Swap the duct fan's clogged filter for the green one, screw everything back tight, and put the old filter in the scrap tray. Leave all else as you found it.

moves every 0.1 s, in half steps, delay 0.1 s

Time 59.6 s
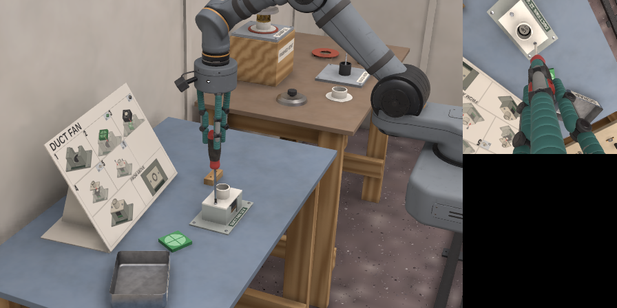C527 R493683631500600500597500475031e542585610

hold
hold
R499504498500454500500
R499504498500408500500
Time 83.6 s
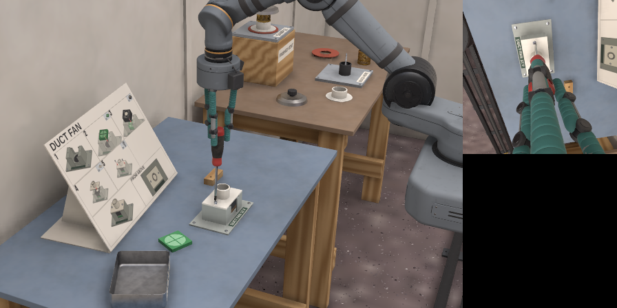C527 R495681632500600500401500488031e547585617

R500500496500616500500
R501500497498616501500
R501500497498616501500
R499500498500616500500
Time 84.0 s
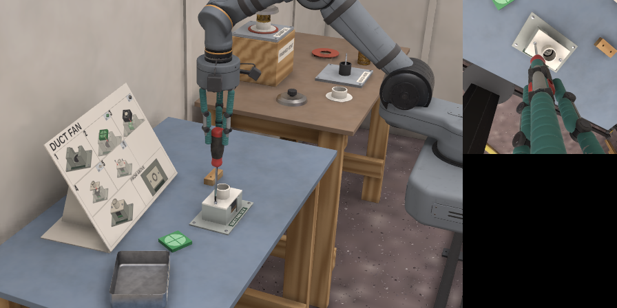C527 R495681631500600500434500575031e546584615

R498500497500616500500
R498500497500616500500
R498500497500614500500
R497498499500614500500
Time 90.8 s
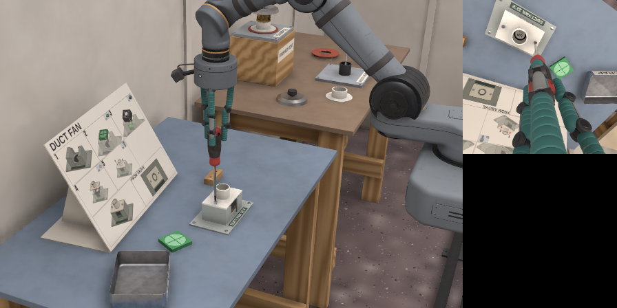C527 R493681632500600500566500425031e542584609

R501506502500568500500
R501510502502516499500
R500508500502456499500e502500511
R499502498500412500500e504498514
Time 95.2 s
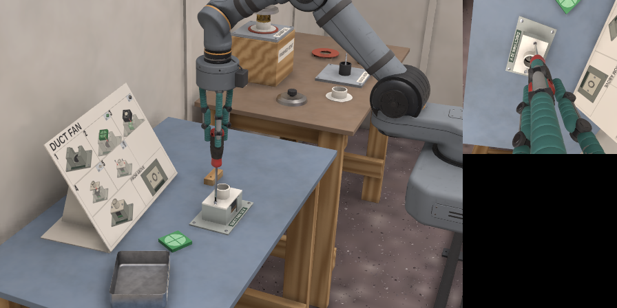C527 R494682632500600500422500438031e543584610

R500490500
R501478502500504500500
R503470505500522500500
R507468508500540500500
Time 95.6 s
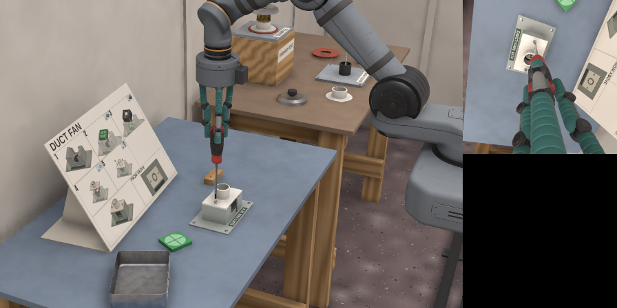C527 R494679633500600500420500440031e543583609

R516474516500562504500
R528482523500580507500
R542488529499588514500
R552492530500588521500
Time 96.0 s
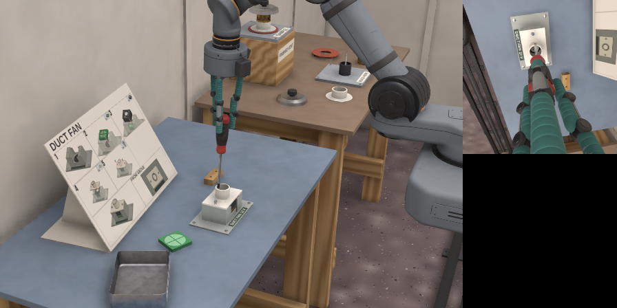C527 R498674637496600501401496486031e548579609

R561498529498588524500
R565502527497584527500
R566506529492582530500
R565510532489580532500e558480489
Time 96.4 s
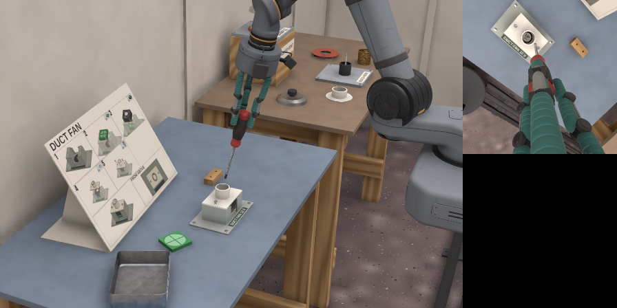C527 R511674643478597508415477548031e562571606

R561512534486574531500e548488499
R554514529484564528500
R551516528483560526500
R553520531479562531500
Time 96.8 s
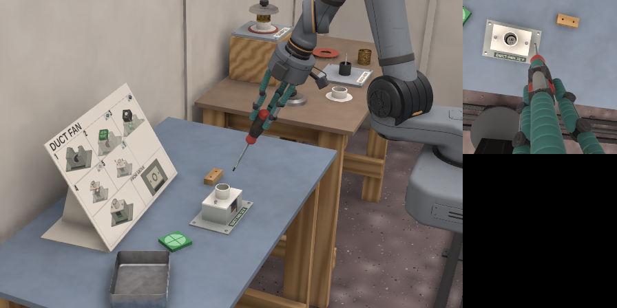C527 R523677650461591513459470586031e574567606

R554520533476564535500
R557524538471568538500e530526540
R557528541468570540500e537540543
R560532544462570543500e554552556
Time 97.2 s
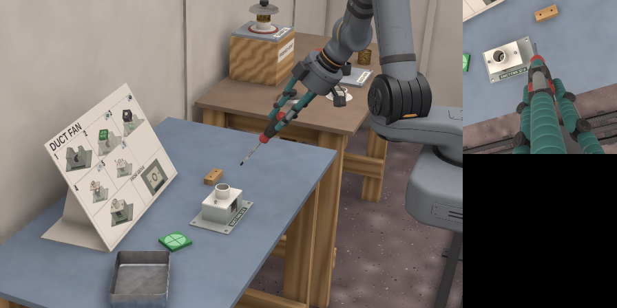C527 R535682657446582518510486598031e580569613

R561532545461566544500e564556562
R560534546457562546500
R557538546454560548500
R554542545450556550500
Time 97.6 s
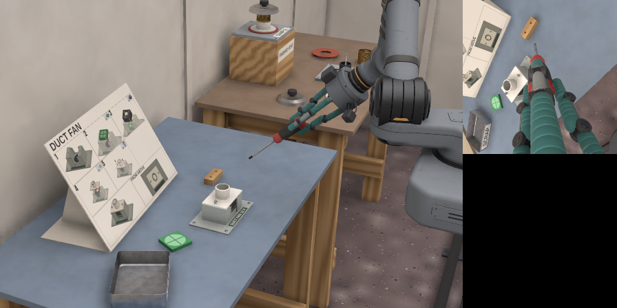C527 R547689667431568524554526580031e593581628

R552544546448552549500
R551546547446548550500
R548548546444544551500
R547552544444538551500
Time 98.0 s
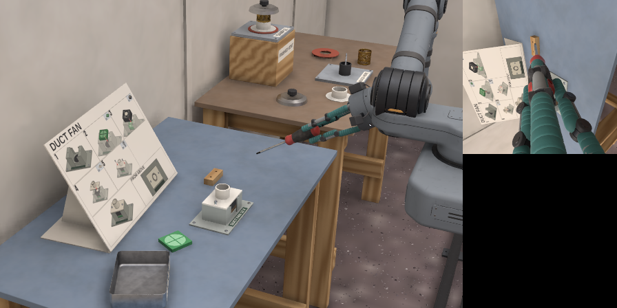C527 R558699678419551529558573537031e613600648

R545556545446534550500
R542560545460524547500
R540562544475516540500
R533564541490508531500
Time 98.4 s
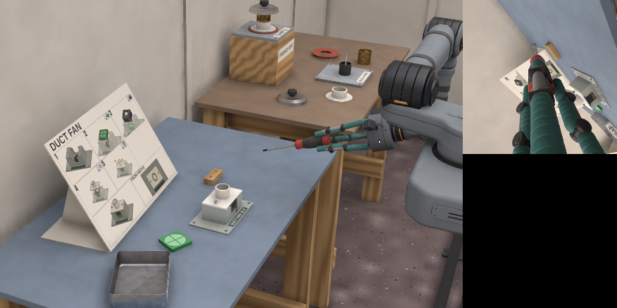C527 R567711688410530531530595496031e632626663

R527562535502504524500
R522558529507502519500
R517554525506502515500
R512550521505502509500
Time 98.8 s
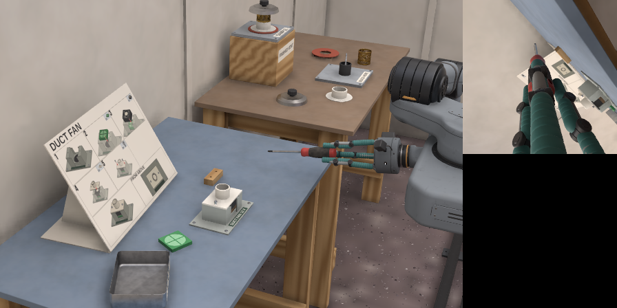C527 R572724695406512532511599495031e639654666

R510546517505504504500
R507540512
R504532507500502500500
R502526503500500500500
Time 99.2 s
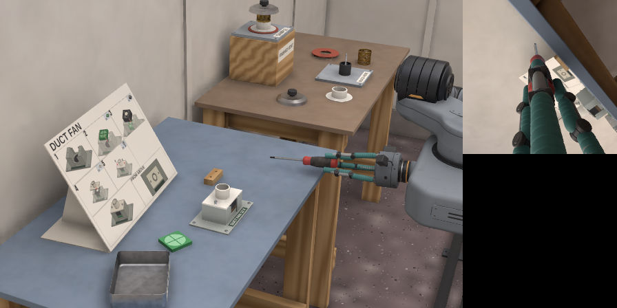C527 R574733698406507534507600497031e639669664

R501522502
R500516500
R500510500
hold
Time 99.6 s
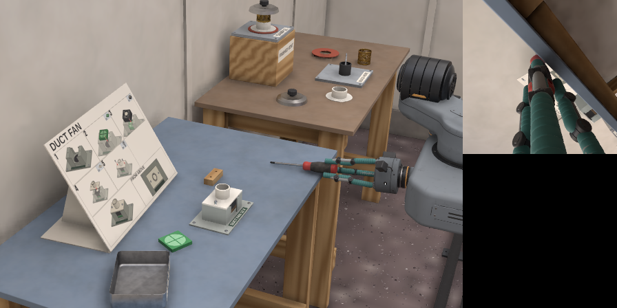C527 R574738698406507534507600497031e638675662

hold
hold
R500500500500500500523
hold
hold
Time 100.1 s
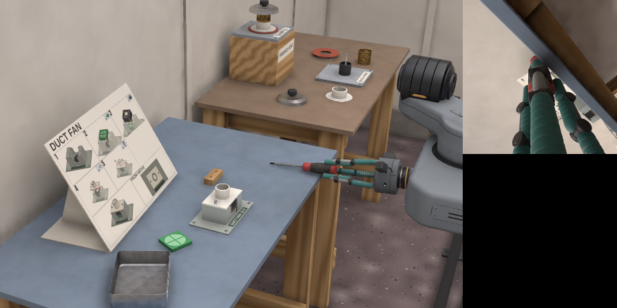C527 R574738698406507534507600497031e638675662

hold
hold
hold
hold
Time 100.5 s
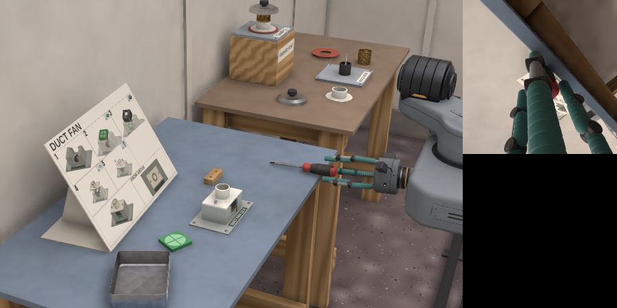C527 R574738698406507534507600497054e638675662

hold
Re496502493
Re486506480
Re478510471
Re478512471
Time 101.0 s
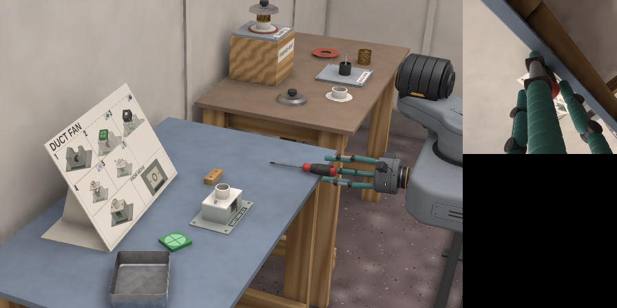C527 R574738698406507533507600498054e637676660

R498500501e479512473
Re478514471
R501498502500502500500e479512473
R500492500
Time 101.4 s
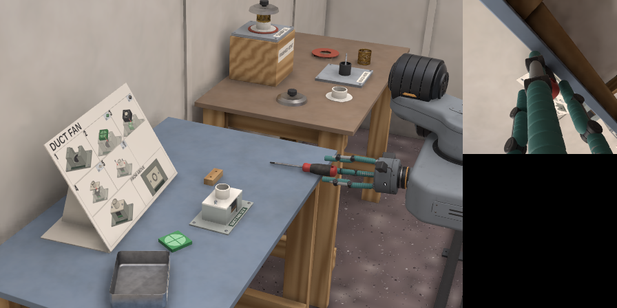C527 R574738698406507533507600497054e632678654

R499482498
R500470500
R500458500501500497500
R494446497502498492500
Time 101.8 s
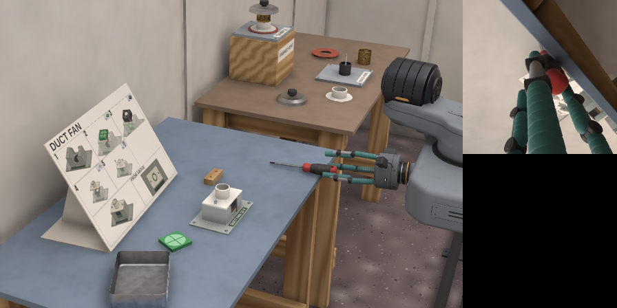C527 R574733699406508535507600497054e631675652

R485440490503498485500
R474440483504496472500
R459442473505494460500
R444448463504492451500
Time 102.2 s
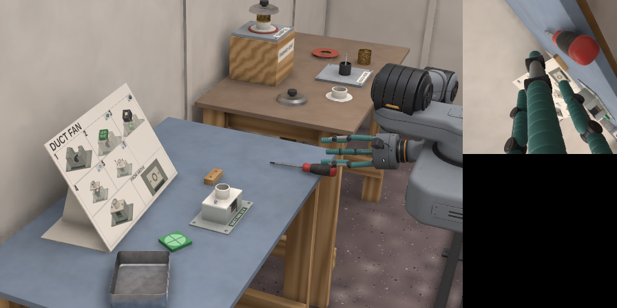C527 R571721696409522534524597500054e628654651

R433458453505488449500
R426468448504486447500
R419476445501484446500
R417482442501484446500
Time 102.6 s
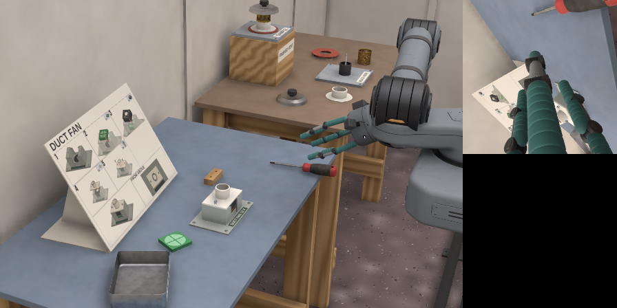C527 R556712685422555529559581507054e611621642

R416486440499482447500
R415488438497480448500
R417492442496478449500
R422496446496480454500
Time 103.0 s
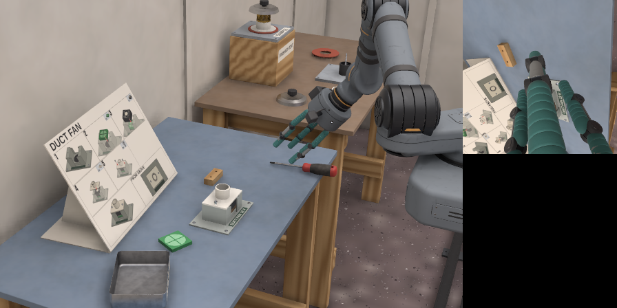C527 R539709672445581520583553517054e586600629

R431498453496480458500e401454481
R441498458495482464500e414468492
R449498465493486469500e426478504
R452500466491486473500e435482512
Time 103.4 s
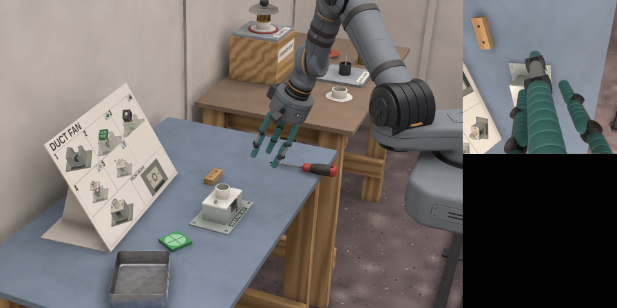C527 R525709661469595511592526528054e565590624

R448502463491484473500e436496510
R440504456492480470500
R434506451492478470500
R433508449495478475500
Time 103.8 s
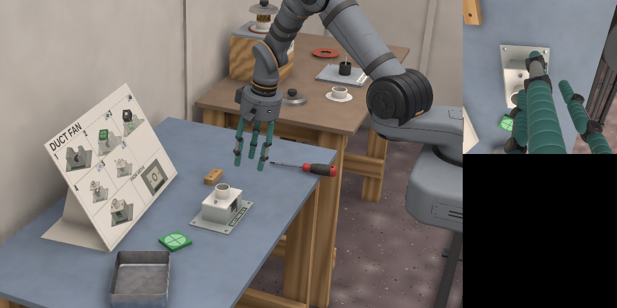C527 R514709653490599503592508539054e550589625

R436510454497478483500
R446516462498478492500
R458522471499480498500
R472526479499484503500
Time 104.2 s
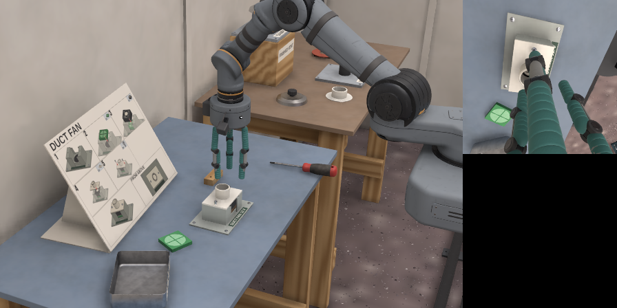C527 R501712643501600500584499554054e538598619

R483530487499488503500
R491534496
R496536500
R500534500
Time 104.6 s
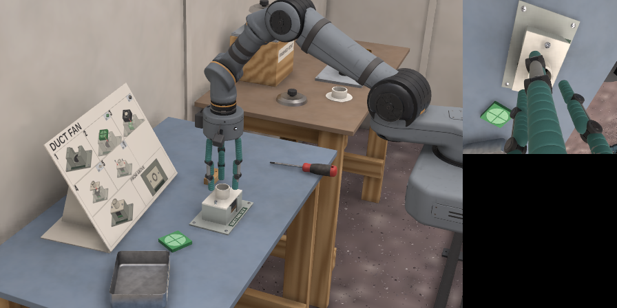C527 R498719641501600500580500559054e534603618

R500528500
R500518500
R500510500
R500504500
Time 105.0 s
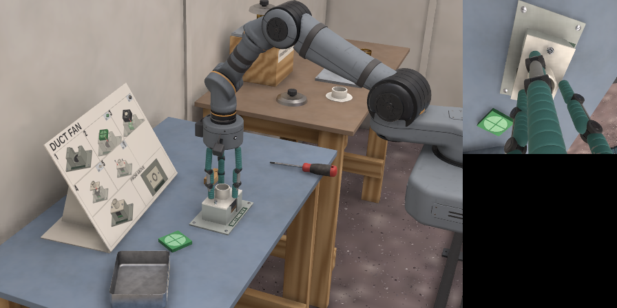C527 R498724641500600500580500559054e532607619

hold
hold
R500500500500498500500
R500500500500498500473
hold
